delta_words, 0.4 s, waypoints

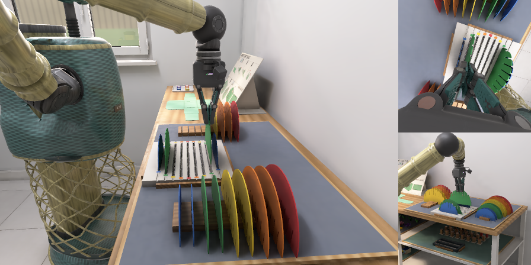R 24 208 627, 0 100 -4, -100 0 -6, 2. Camera 364, 0 38 93, 100 1 0

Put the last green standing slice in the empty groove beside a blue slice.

R down 8 near 1 tipaway 0 close 2
